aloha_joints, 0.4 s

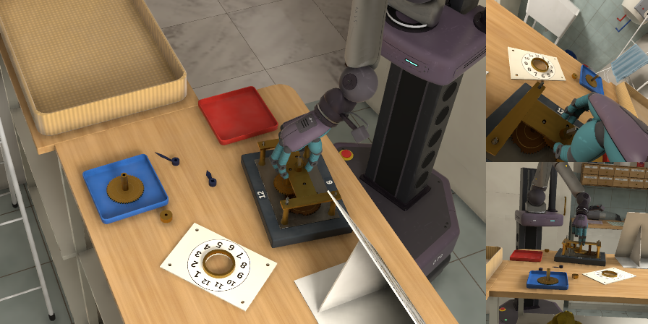R joints -2 38 23 105 -80 41 112, 568 107 97, 0 0 -100, 87 -49 0, 37, tips 15 20 124, 24 72 125, 7 72 125, -10 40 62, -21 39 56. Torso joints 694. Camera 1488 802 1363, -50 -46 -74, -71 70 4
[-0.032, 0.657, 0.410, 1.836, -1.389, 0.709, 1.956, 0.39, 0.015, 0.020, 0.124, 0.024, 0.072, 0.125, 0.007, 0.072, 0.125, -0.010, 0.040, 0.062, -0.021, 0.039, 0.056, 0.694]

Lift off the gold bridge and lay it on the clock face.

[-0.026, 0.641, 0.417, 1.836, -1.369, 0.714, 1.933, 0.23, 0.017, 0.049, 0.116, 0.022, 0.057, 0.121, 0.006, 0.056, 0.120, -0.009, 0.041, 0.057, -0.021, 0.040, 0.052, 0.694]
